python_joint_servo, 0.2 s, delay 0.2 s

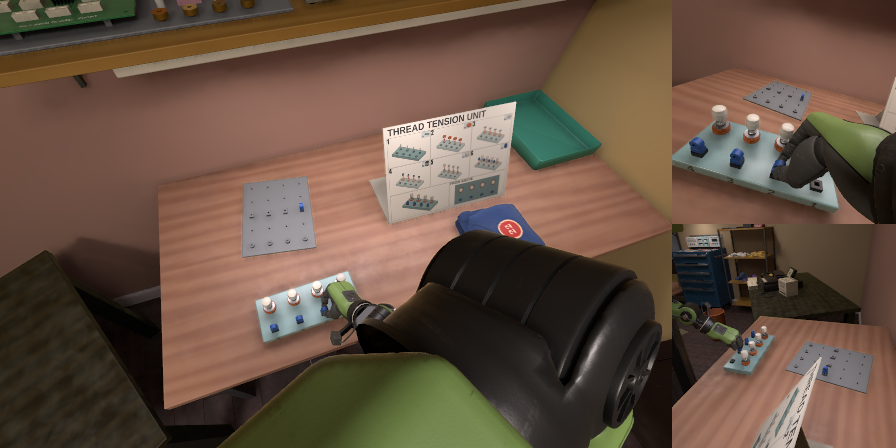R joints -34 8 106 -26 40, 306 -183 56, 22 31 -93, 89 -45 6, 0, tips 17 37 124, 18 55 125, 6 45 62, -10 43 55. Torso joints 894. Base. Head -40 57. Camera 103 -44 836, 41 -35 -84, -64 -77 0
arm.servo_j([-0.598, 0.135, 1.849, -0.462, 0.705])
arm.gripper.move(0.000)
arm.move_thumb(0.017, 0.037, 0.124)
arm.move_index(0.018, 0.055, 0.125)
arm.move_middle(0.006, 0.045, 0.062)
arm.move_ring(-0.010, 0.043, 0.055)
torso.move(0.894)
base.move(0.000, 0.000, 0.000)
head.move(-0.698, 1.001)

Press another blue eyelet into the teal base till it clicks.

arm.servo_j([-0.599, 0.129, 1.826, -0.420, 0.758])
arm.move_thumb(0.020, 0.061, 0.114)
arm.move_index(0.021, 0.033, 0.115)
head.move(-0.698, 1.002)
